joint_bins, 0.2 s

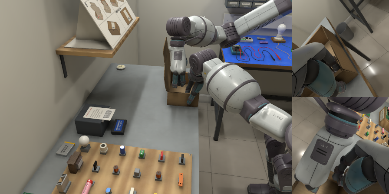R joints 65 17 -51 96 62 -91 -30, 638 66 915, -2 -22 -98, 3 98 -22, 0, tips 20 57 149, 35 58 152, 6 64 153. L joints 50 39 -49 113 57 -73 -42, 585 80 838, 24 16 -96, -1 99 17, 5, tips 22 -47 152, 30 -73 154, 6 -72 154. Torso joints 514. Base. Camera 625 1035 1467, 14 -82 -55, -99 -17 -1

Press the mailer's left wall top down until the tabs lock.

131 126 129 118 129 130 123 0 126 116 132 129 136 131 128 132 130 132 125 128 120 130 128 126 0 128 124 126 128 130 127 128 129 128 128 128 128 128
